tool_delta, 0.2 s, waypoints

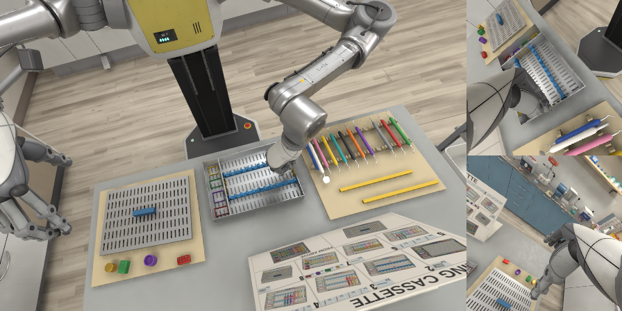R -328 326 136, 0 100 0, 21 0 -98, 104, tips 9 -10 133, 25 112 135, 7 113 135, -11 113 131. L 76 661 331, 41 91 9, 88 -42 21, 0, tips 17 -44 135, 17 -58 136, 7 -47 80, -11 -44 72. Base. Camera 721, -13 87 48, 99 15 0

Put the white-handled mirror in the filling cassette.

R499501501 L499504489500500500500t501492498i501507498m500500497r500500497 B500500500
